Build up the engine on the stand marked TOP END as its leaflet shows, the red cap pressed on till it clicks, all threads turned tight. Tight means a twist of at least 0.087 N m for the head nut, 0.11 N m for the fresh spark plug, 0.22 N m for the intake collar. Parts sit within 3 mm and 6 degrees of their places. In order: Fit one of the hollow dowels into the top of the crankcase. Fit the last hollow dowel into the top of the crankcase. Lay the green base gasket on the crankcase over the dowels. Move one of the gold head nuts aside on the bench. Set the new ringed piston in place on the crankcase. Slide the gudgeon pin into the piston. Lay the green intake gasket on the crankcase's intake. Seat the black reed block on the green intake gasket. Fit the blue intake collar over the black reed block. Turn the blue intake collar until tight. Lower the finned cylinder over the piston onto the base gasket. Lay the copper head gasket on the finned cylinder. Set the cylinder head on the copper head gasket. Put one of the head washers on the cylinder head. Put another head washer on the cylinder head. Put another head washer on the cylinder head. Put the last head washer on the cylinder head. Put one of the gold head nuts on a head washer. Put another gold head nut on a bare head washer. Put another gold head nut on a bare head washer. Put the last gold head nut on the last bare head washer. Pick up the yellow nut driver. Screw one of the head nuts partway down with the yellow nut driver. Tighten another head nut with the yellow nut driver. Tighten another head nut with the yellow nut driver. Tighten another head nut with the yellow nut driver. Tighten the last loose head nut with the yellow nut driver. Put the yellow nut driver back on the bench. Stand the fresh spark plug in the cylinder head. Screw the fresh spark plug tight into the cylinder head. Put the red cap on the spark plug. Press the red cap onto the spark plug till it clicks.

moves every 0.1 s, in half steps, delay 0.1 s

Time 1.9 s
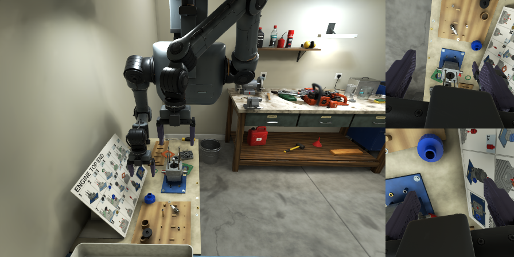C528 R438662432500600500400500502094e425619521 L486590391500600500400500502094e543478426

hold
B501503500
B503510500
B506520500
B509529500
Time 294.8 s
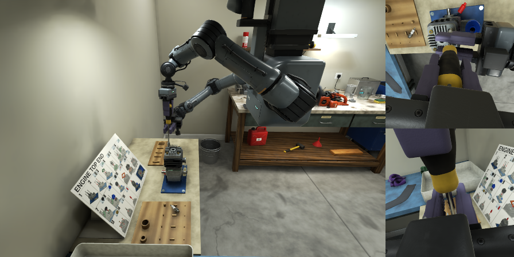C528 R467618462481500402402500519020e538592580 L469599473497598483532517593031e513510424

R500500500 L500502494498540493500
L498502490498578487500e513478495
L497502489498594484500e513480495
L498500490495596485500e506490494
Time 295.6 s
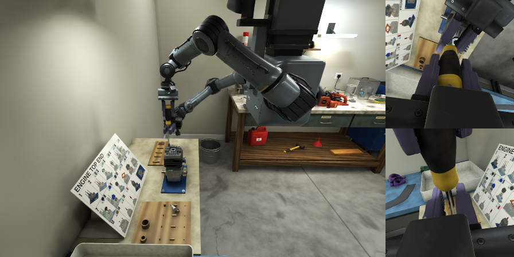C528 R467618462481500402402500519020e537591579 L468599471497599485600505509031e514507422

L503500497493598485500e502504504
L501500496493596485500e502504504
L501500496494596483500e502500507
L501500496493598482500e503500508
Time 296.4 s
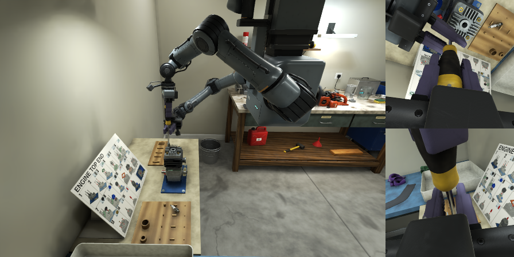C528 R467618462481500402402500519020e537591579 L469600471497599486517487402031e514507421

L500500494493596485500
L498498493495598485500e504494501
L498498490498598484500
L498498487501596487500e502488483
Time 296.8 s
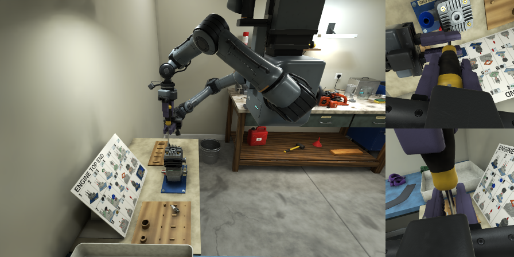C528 R467618462481500402402500519020e537591579 L469600470498599486445487417030e514506421

L498498487504598487500e502488477
L498498487504598487500
L498500487504598487500e504488482
L500500489504598490500e501488482
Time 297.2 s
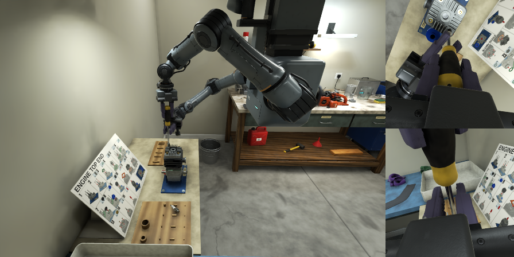C528 R467618462481500402402500519020e537591579 L468599467498600491403496476030e515503416

L500502489505598491500e504488482
L498502490505598491500e501492482
L498502490505598491500e502492486
R500500500500500500487 L498502493506598494500e501494487
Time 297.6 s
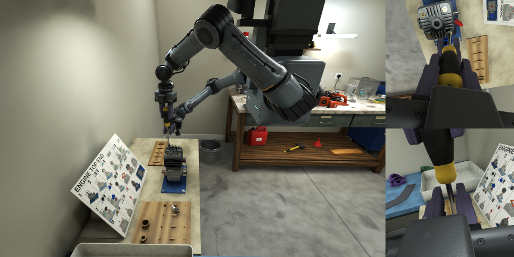C528 R467618462481500402402500519020e537591579 L467600465499600497412500548030e515501411

L501502496503598497500
R500500500 L503502500500598497500
L501500501499598499500
L500500500499592499500
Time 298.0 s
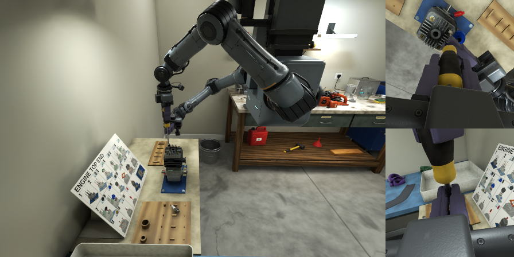C528 R467618462481500402402500519007e537591579 L467600465500600500468500595030e517498410

L500500500499558499500
R501500499500500500497
hold
hold
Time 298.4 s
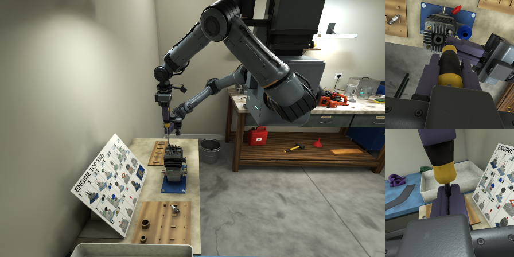C528 R467618463480500402402500520006e537591579 L467600465500600500503500600030e520496413

L501500499499500499514
hold
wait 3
R501498499
L500500500500496500500
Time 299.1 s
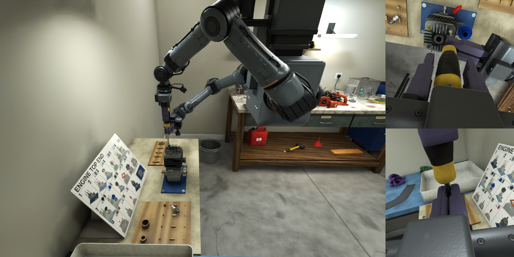C528 R467618462480500402402500520006e537591579 L467600465500600500503500600044e520496413

L500500500500476500500
L501500501500452500500
L501500501500424500500
L500500500500402500500
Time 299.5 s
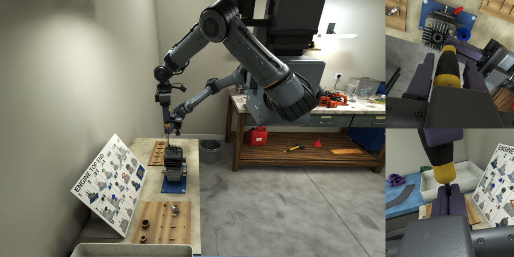C528 R467618462480500402402500520006e537591579 L468600465500600500484500599044e519497412

L499498499500392500500
L500500500500390500500
L500500500500390500500
L500500500500390500500
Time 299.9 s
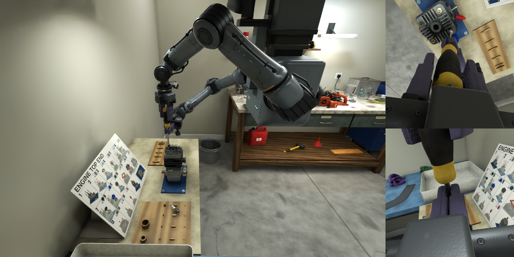C528 R467618462480500402402500520006e537591579 L467600465500600500419500559044e514501408

L500500500499390501500
L501502501500390500500
L500500500500390500500
L499500499500390500500
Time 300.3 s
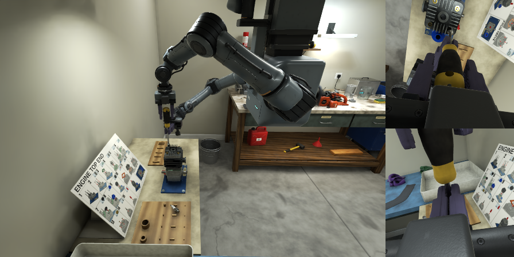C528 R467618462480500402402500520006e537591579 L468600465500600500402500479044e509507404

L500500500500390500500
L500500500500390500500e490516496
L500500500500390500500e496508502
L501500501499390499500e500502503
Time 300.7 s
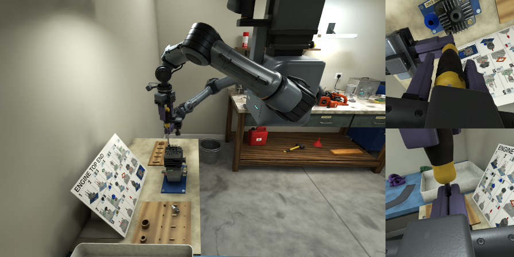C528 R467618462480500402402500520006e537591579 L467600465500600500450500413044e505513402

L501502501500390500500e499502501
L500500500499390501500e499500501
L500500500500390500500e503494503
L500500500500390500500e501498501
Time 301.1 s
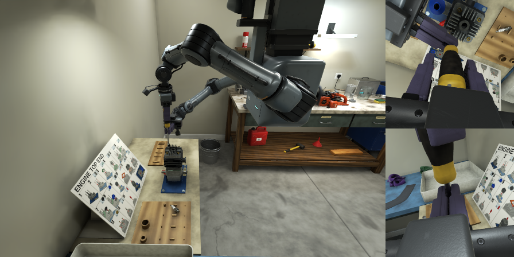C528 R467618462480500402402500520006e537591579 L468600465500600500531500405044e505513402

L500502500500388500500e500502500
L500500500500390500500e500500500
L500500500500390500500e497504500
L500500500500390500500e500500500
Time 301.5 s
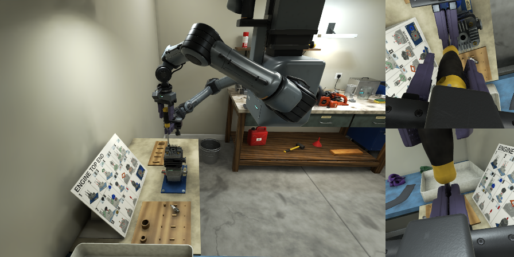C528 R467618462480500402402500520006e537591579 L467600465500600500591500459044e505513402

L500500500500390500500e500502500
L500500500500390500500e500500500
L500500500500388500500e501496501
L500500500500388500500e499502499
